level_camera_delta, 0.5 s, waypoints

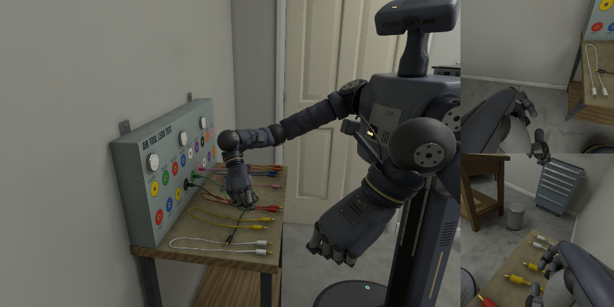R 53 454 747, 35 93 -3, -10 1 -99, 11, tips 18 28 106, 17 66 108, 6 44 74, -10 40 66, -21 39 59. L 171 330 403, 16 89 42, 90 -31 32, 11, tips 17 -28 106, 18 -65 108, 7 -43 75, -10 -40 66, -22 -39 60. Base. Camera 1369, -2 35 94, 100 5 0

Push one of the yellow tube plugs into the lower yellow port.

R502513499499489501501t500500500i500500500m500500500r500500500l500500500 L500500500500500500501t500501500i500499500r500500501l500500500 B500500500
